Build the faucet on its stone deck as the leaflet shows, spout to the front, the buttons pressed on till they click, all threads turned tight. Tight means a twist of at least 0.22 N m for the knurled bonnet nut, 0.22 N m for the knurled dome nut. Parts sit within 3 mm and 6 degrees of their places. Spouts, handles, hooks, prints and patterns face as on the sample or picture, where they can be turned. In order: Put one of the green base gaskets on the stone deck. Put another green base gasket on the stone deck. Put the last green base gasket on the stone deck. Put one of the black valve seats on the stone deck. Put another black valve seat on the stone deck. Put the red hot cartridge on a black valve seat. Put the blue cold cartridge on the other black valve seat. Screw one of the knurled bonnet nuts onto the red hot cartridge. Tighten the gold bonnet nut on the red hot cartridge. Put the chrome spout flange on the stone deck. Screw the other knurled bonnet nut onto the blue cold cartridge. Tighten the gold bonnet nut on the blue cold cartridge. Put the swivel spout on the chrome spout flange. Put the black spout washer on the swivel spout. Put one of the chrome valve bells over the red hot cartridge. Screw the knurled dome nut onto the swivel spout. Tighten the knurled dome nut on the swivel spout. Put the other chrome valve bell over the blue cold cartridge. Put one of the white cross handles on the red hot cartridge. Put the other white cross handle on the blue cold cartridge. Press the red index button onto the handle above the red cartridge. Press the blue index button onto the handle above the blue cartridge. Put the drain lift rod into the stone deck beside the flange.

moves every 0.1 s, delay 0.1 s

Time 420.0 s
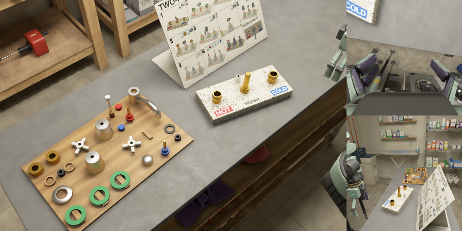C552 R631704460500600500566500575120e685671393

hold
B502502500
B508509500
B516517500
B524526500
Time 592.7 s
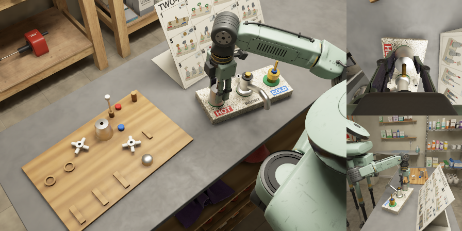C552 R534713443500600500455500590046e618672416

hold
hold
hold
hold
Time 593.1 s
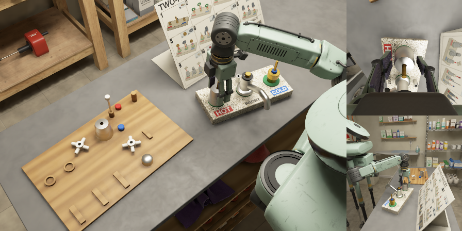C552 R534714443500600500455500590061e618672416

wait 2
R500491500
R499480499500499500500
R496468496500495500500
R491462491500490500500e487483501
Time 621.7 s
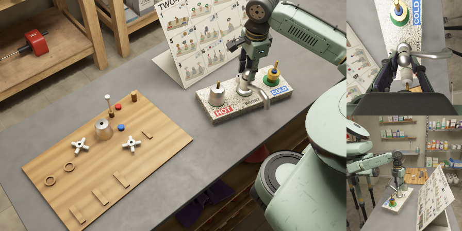C552 R558703454501600500528500404032e628666403

hold
R499499501500502500513
hold
R500499500
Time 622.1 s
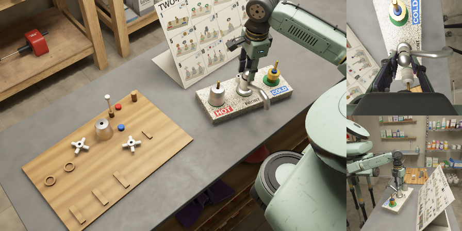C552 R558703454500600499527499404036e628666403

hold
R500499500
hold
R500500500
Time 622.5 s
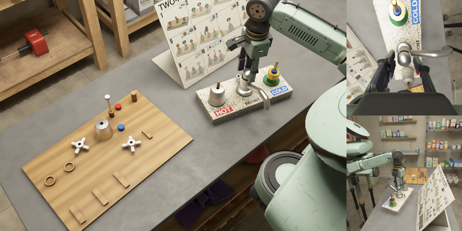C552 R558702454500600500526500404045e628666403

hold
R500499500
R500490500
R497480498500499500500e495499505
R486474492500497500500e490501512
R474473485500495500500e484501518
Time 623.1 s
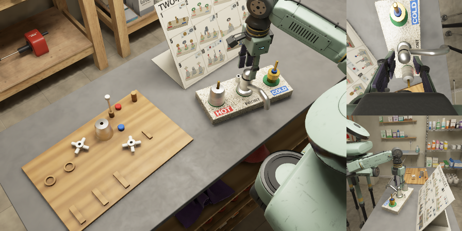C552 R557698454500600500527500404045e627665404

R463480479500493500500e479496519
R457489475500491500525e476497520
R454496474500491500500e473497521
R452500473500491500500e469500524
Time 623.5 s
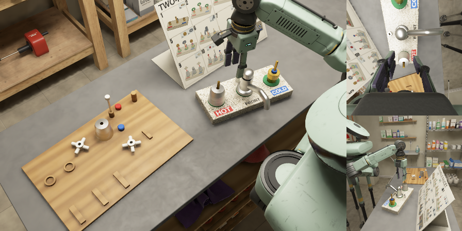C552 R543690446500600500536500407045e619664412

R452503474500491500500e467499522
R452505475500491500500e467496518
R453507476499492501500e466493515
R452507476499491501500
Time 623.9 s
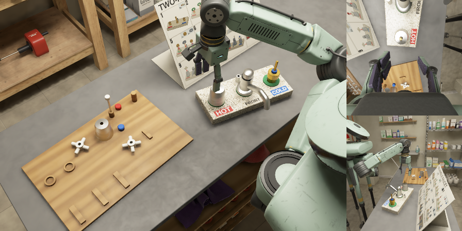C552 R523690435501600501548500412070e605663421

R452509476500491501500
R453509477500492501500
R451510478500491501500
R451511479500491500500e452503512
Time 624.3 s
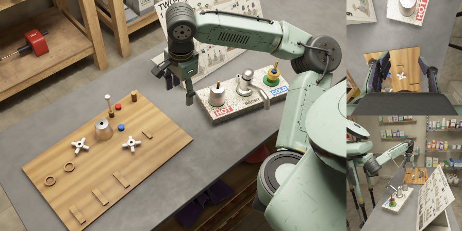C552 R500694423500600500560500420070e583660428

R451512480500491500500
R452513481500492501500
R451513483500491501500
R450514484500491501500
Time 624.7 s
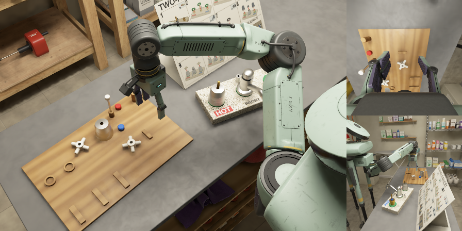C552 R482699416501600500569499427070e567661430

R449515488500491501500
R450515492500491501500e454506495
R451515498500492501500
R455514505500492501500
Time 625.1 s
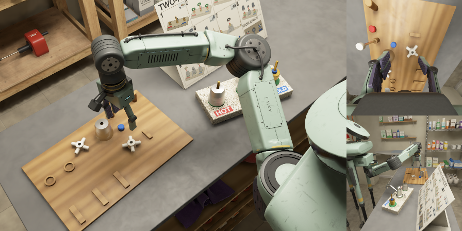C552 R458706410501600500579499439070e541664428

R468511512500494501500
R481507516
R492503512501499501500
hold
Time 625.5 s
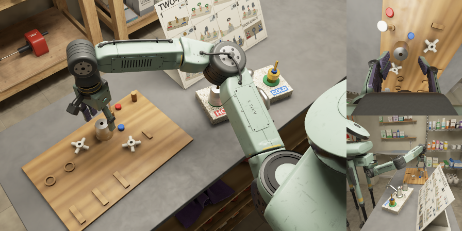C552 R446710413501600499583499444070e533668427

hold
hold
R501507502
R501514502
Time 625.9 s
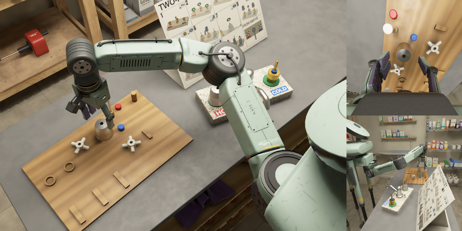C552 R445710415500600500583500445070e532668427

R501519502e503506504
R500520501e504507504
R500517500e502507503
R500513500500500500467e502506503
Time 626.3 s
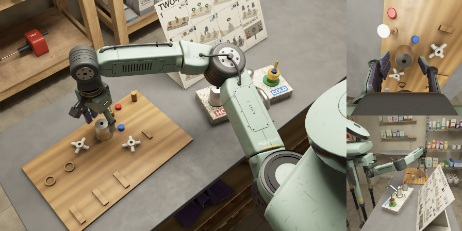C552 R446718415500600500583500445070e534672429

R500508500e501504502
R500503500e501501501
hold
R500500500
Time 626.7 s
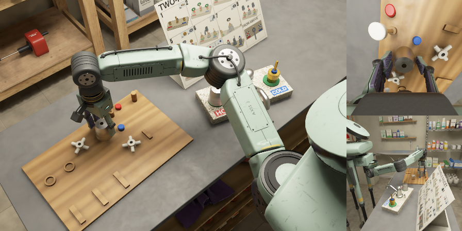C552 R446721415500600500583500445055e534673430

hold
hold
R500492500
R501484498
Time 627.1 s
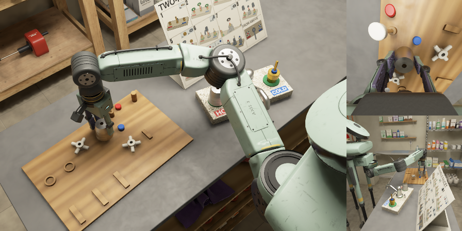C552 R446721415500600500583500445047e534672429

R505477492
R512474487
R523469486e518482498
R533466489e527480500
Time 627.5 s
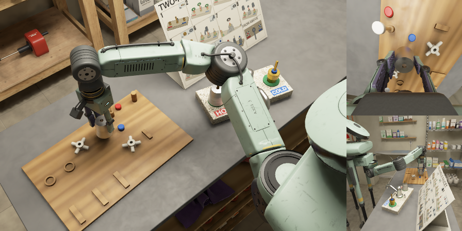C552 R448713412500600500583500445046e535669429

R541468495e535483502
R546472501e541488504
R549478508e545493504
R550481512e546497504
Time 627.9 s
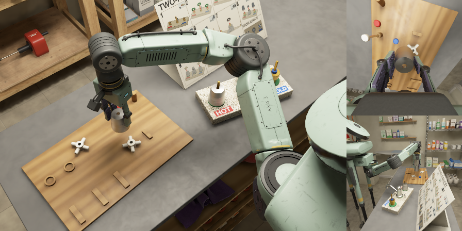C552 R464700410499600501583501445046e549662429

R550484515e546500503
R551486517e547502501
R551489519e546505499
R550491520e545508498
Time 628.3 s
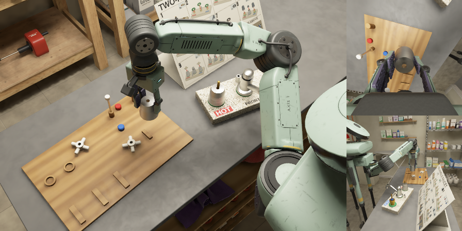C552 R485692415499600501583501445046e569661430

R550492521e545509496
R549493522e547502489
R549494523e548498483
R550495524e545501483
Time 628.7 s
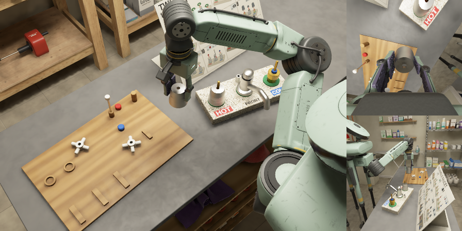C552 R506689424499600500583501445046e589664428

R549496524e543498479
R549496525e541498477
R547497524e536501478
R547498525e532502478
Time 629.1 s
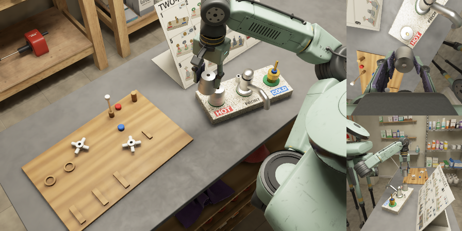C552 R527687434500600500583500445046e608664419

R547499525e529502478
R548499526e526502479
R547499526e523500479
R547500526e519500481
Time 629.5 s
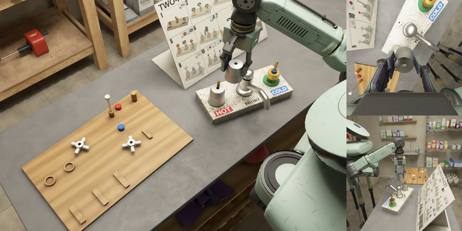C552 R550687446500600500583500445046e623665408

R547501527e517501482
R546502527e514502485
R544503526e511500487
R542504525e508502491
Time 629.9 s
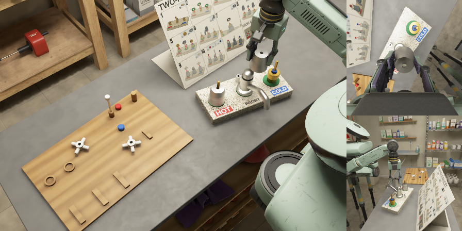C552 R567687456500600500583500445046e628666403

R531504519e505503495
R520505513e503499495
R510503507e501496496
R503500502500500500500e500497498
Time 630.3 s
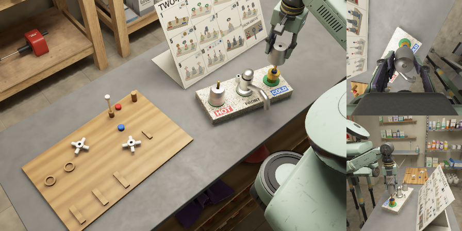C552 R581689464500600500583500445046e631666399

hold
hold
R499505500
R499510500
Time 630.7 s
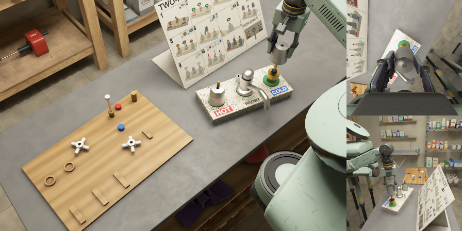C552 R582689465500600500583500445046e631666399

R500515500
R500517500
R500522500e506506496
R500527500e506498491
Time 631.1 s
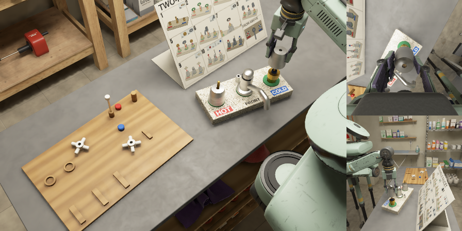C552 R582695465500600500583500445046e633669399

R500529500e506500492
R500527500e506508496
R500523500e505511499
R500517500e504508499
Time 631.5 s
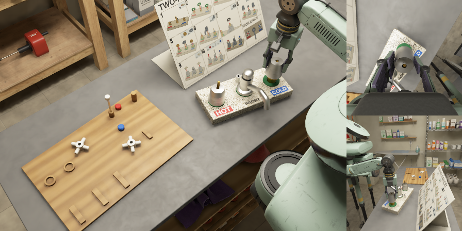C552 R582707465500600500583500445046e635670396

R500514500
R500511500
R500506500
hold
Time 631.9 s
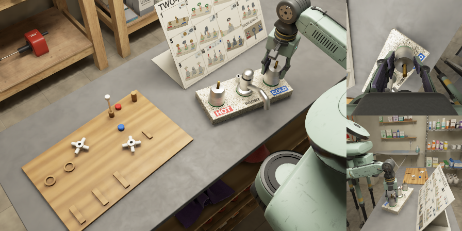C552 R582714465500600500583500445046e637673396

hold
R500502500500500500515
hold
hold
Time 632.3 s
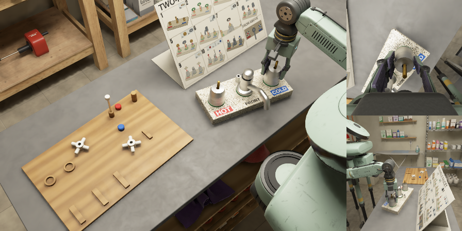C552 R582714465500600500583500445048e637674396

hold
hold
hold
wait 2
R500489500
